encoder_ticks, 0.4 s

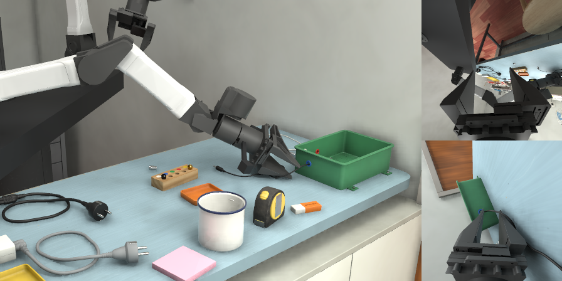R joints 16 78 53 -15 92 -75, 760 -147 24, 87 22 -44, -47 14 -87, 33. L joints 24 -5 113 59 53 -43, 274 120 216, -8 -63 -77, 93 23 -28, 75. Camera 778 -1341 514, -16 93 -34, 98 18 2
2233,2932,2656,1874,3094,1198,33,2316,1990,3334,2719,2647,1564,75

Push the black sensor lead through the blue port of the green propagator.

2241,2704,2769,2064,3121,1357,39,2316,1990,3334,2719,2647,1564,75
